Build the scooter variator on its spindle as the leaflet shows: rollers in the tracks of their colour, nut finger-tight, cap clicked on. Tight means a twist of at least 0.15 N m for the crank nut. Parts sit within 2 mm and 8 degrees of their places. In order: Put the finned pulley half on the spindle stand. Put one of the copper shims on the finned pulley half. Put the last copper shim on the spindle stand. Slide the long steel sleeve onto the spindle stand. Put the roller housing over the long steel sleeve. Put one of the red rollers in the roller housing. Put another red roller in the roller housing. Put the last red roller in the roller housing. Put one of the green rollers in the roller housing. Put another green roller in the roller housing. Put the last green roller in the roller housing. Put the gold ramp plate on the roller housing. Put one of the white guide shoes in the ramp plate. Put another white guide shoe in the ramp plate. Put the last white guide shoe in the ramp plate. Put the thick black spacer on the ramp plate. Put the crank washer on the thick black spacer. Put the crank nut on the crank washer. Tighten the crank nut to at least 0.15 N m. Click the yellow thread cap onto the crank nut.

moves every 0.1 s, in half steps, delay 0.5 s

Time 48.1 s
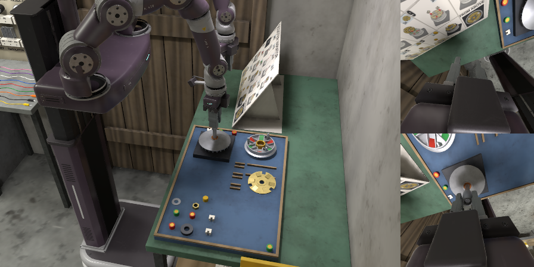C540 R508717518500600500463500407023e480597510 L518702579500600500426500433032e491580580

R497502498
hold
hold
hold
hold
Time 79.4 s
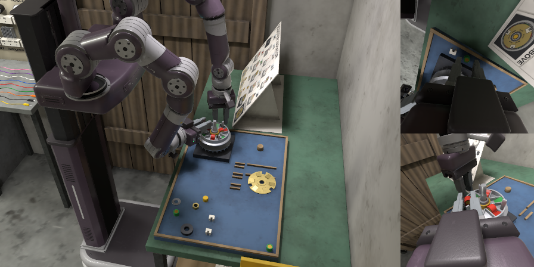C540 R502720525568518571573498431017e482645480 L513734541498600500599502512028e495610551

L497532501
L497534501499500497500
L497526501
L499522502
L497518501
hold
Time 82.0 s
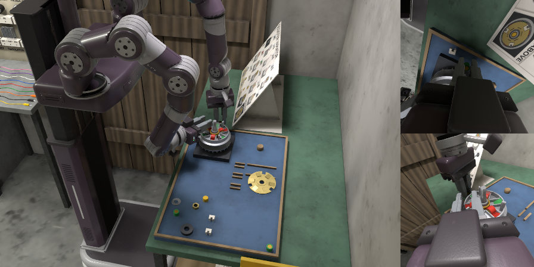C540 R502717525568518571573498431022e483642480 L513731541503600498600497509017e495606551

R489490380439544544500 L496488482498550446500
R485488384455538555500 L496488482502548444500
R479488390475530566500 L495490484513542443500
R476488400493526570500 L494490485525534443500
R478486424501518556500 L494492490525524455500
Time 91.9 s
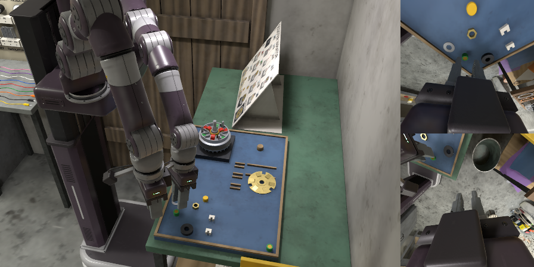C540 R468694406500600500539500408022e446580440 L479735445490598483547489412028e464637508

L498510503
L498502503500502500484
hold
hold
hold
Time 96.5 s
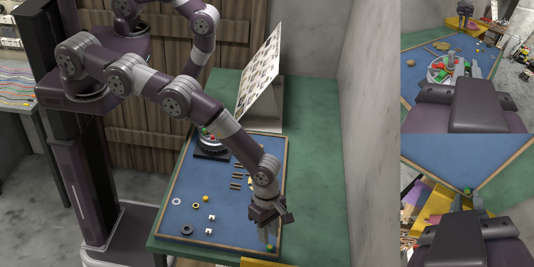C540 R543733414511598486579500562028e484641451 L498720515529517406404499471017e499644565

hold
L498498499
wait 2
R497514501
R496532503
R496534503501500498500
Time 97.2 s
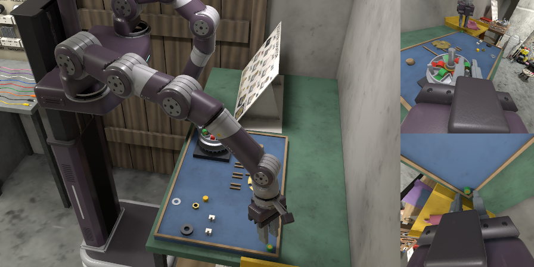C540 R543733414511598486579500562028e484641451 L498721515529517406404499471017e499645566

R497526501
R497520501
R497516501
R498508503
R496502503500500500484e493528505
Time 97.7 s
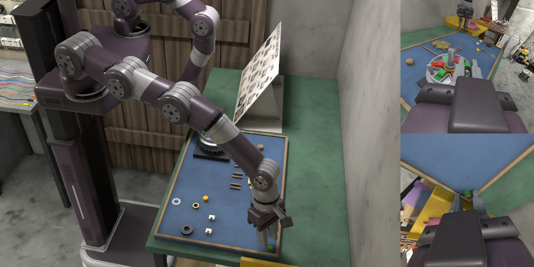C540 R543737414511598486579500562028e484646451 L498721515529517406404499471017e499645565

Re494520503
hold
hold
hold
R496496503500500500493e496510503
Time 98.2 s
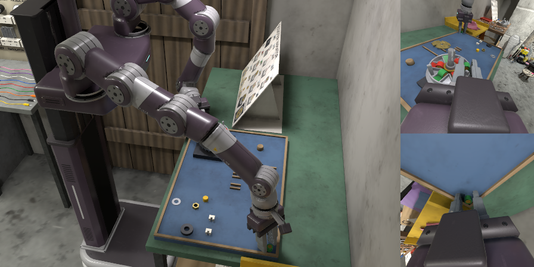C540 R543742414511598487579499562028e481655452 L498721514529517406404499471017e499645565

Re493524505
Re490532506
R496498503
Re496510503
R500490504503500499500e507468492 L499498502500500500510
R499472506507500495500e526404478 L499498502500500500505
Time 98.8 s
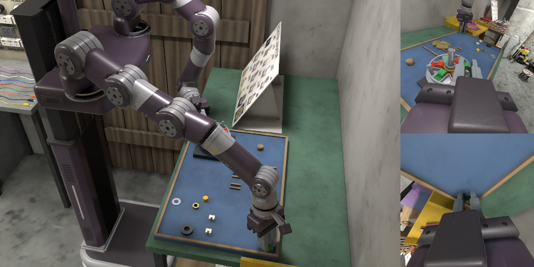C540 R543742414511599487579499562017e480658453 L498721514529517406404499471017e499645565

R492456518511504497500 L499494502
R474456554517520507500 L496480503
R464464585516534511500 L500464509505498498500
R468472590507538492500 L513466535523486497500
R476476585494536469500 L525472558538474494500
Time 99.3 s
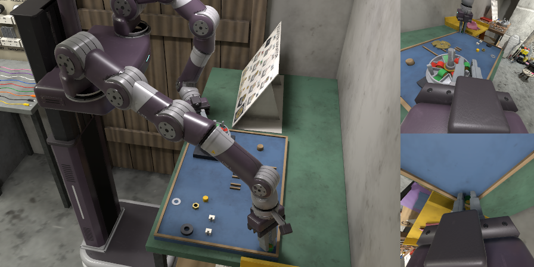C540 R543742414512599488579498562016e480660453 L498721514529517406404499471025e499645565

R479478575494530462500 L525480562541472496500
R480482553495524468500 L520488555538476498500
R486486545499518472500 L519492547535478499500
R493488546501516473500 L519492545535478499500
R490486551504518468500 L521492553538476498500
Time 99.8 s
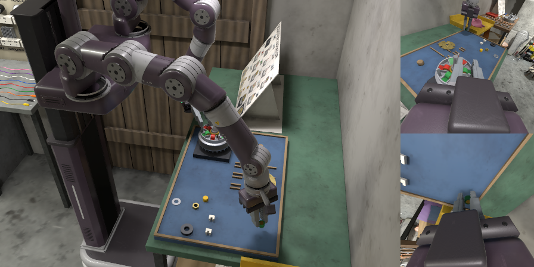C540 R538733430515599493591489541016e486629454 L500714519536527411407504464022e499636566

R482480570507524454500 L528488577554466502500
R477474590518528444500 L533482601566460509500
R473472602539524446500 L527478607561464527500
R474472604560516453500 L523480602547470547500
R476474605577506465500 L520480596534476558500
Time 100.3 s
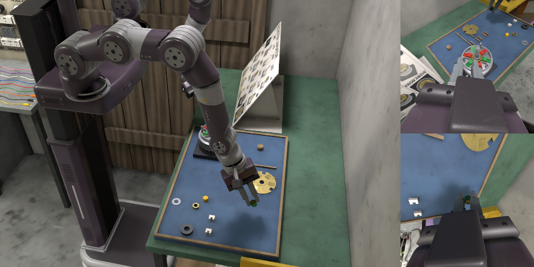C540 R534729445541590485590463522016e486613462 L506712533554553434416522450022e497617566

R474476604585500474500 L516478591525478562500
R469476604591494484500 L514476586519480561500
R468474603594490491500 L512476578512482557500
R466474602594486500500 L507480557507488545500
R463472599593484506500e462550499 L503488543502492529500e514502519
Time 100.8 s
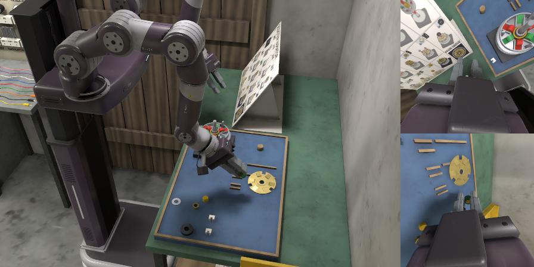C540 R528722469574567498566427484016e487614470 L514707558548586484424531442022e490591565

R463472594589480513500 L502494522504496514500e515504511
R462478584577478518500 L498496508502498505500e509502500
R475500553550482514500 Le505502498
R486518524526490507500
hold
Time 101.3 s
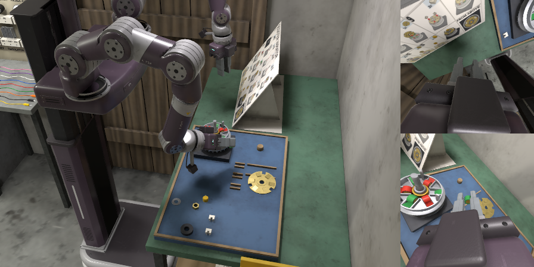C540 R521716497578540548562457434016e486624464 L518702577503600499425502434022e490579579

R497504501
hold
R497500501
hold
hold
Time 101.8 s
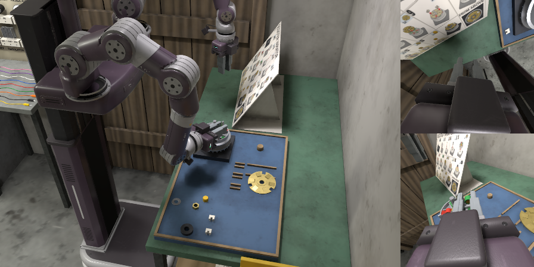C540 R515714512567518572573498432016e483636467 L518702579499600500426499433022e492579580

R499500497 L498500499
L498500499
hold
R498498499 L498498499
hold
hold
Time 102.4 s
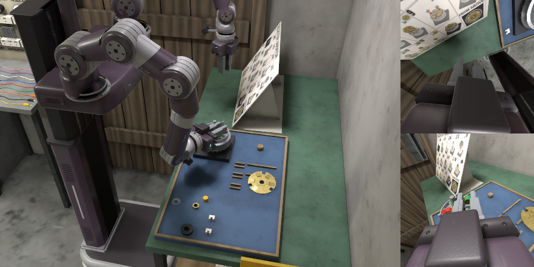C540 R515715512567518572573498432016e483637467 L518702579499600500426499433022e492579580

R499506502
R499518502500498500500
R499524502
R498520499
R497510501
R497502501
hold
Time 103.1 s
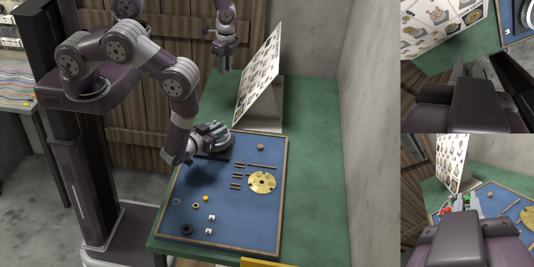C540 R515716512567518572573498432016e482638467 L518702579499600500426499433022e492580580

hold
hold
hold
hold
hold
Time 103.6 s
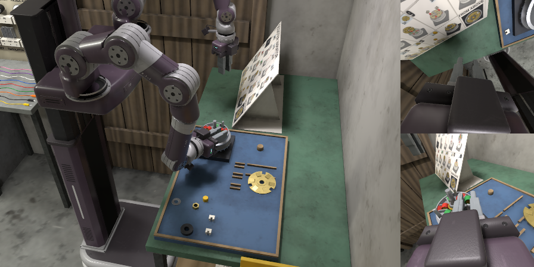C540 R515720512566518573574498433016e482642467 L518702579499600500426499433022e492580580

hold
R497498501500500500510
R497498501500500500505
hold
R498498499
R499494497
R499474497
R502454497495504502500
R516440484482512508500
R530440471468522516540
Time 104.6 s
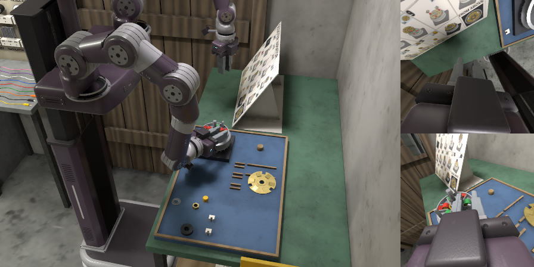C540 R515720512566518573574498433022e482642467 L518702579499600500426499433022e492580580

R544462454452534524540
R554486441441542529540
R557502431437548531540
R553506429442548534532
R548508431456542546500
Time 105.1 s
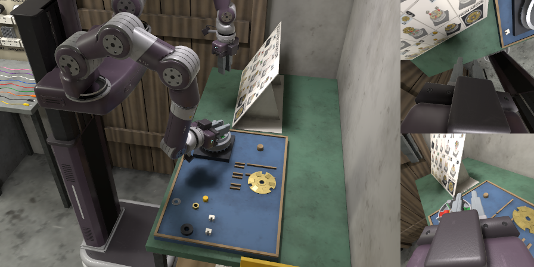C540 R518710509570528566569495428021e483630468 L518702579499600500426499433022e492580580

R542508437471536560500
R536506447490528568500
R533504457503524573500
R531502453507524573500
R529502452509524567500
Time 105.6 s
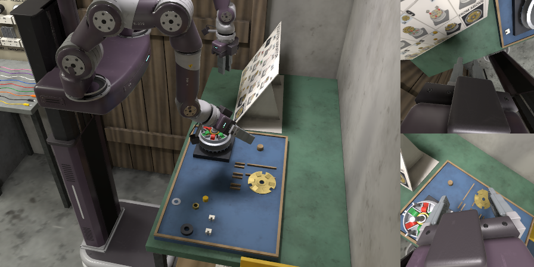C540 R532708492571569512543471414093e480602484 L518702579499600500426499433022e492580580

R527512460505520544500
R523526471504514521500
R511546488513508505500
R502562501520502497500
R498568503514500496500
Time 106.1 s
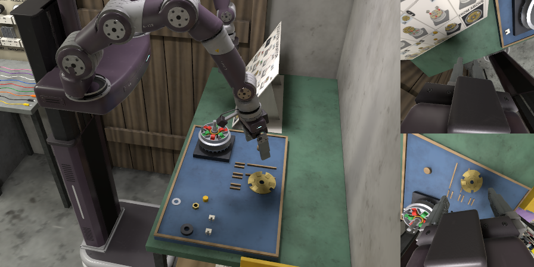C540 R542710478511599500532496405093e487603483 L518702579499600500426500433022e492580580

R499568502
R500560500
R498546499
R497524501
R497506501501500498500
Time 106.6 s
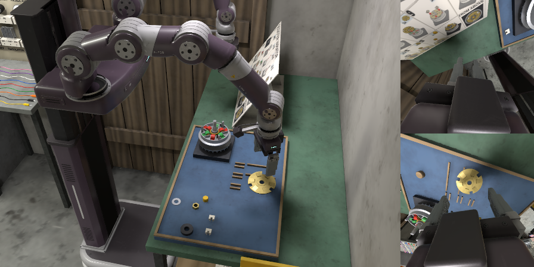C540 R545721475502599510525509404093e491618478 L518702579499600500426500433022e492579580

hold
hold
R498516499
R498534499
R497536498
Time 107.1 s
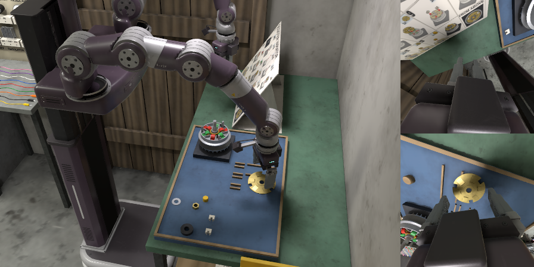C540 R546733475502599511526510404093e493630477 L518702579499600500426499433022e492580580

R497528498
R497522501499500497500
R497518501
R497510501
R498502499500500500491
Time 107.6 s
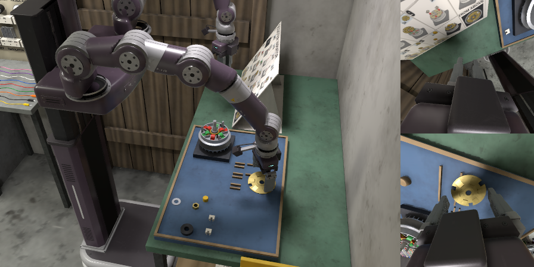C540 R546738475502599511526510404093e493634477 L518702579499600500426499433022e492580580

hold
hold
hold
R497498501503500499492
R497480501
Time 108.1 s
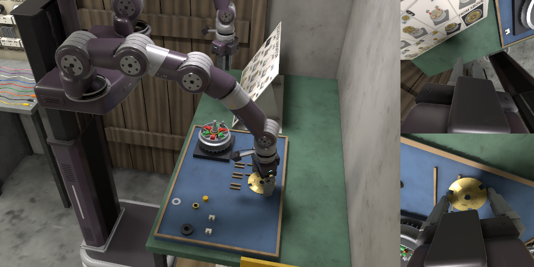C540 R546742475503599511526509404090e493640477 L518702579499600500426499433022e492580580

R497454501
R497426501
R493410505499502502500
R483408518499506502500
R468416533498510503500
R448434556495516504500
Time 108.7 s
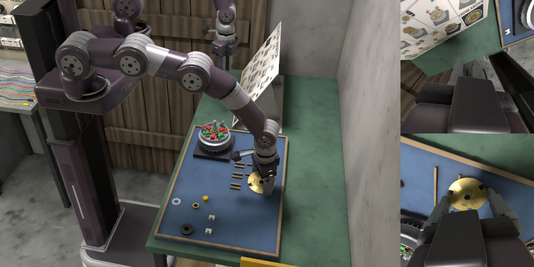C540 R546741475503599512526510404090e493638476 L518702579499600500426499433022e492580580

R432450577495522504500
R423462590495526504500
R419470592495528504500
R416474593494528506500
R417476591495528504500
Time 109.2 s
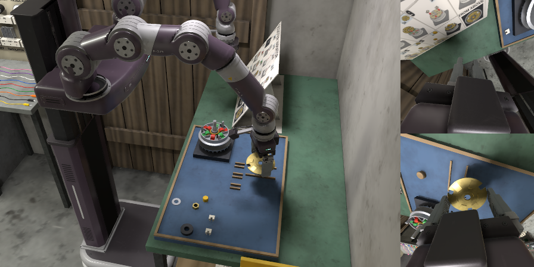C540 R542720478504599511521509403090e491615479 L518702579499600500426499433022e492580580

R420478586495526504500
R427482578496524503500e475468562 Le500502500
R449496554498516503500
R473510528499508502500
R490512510
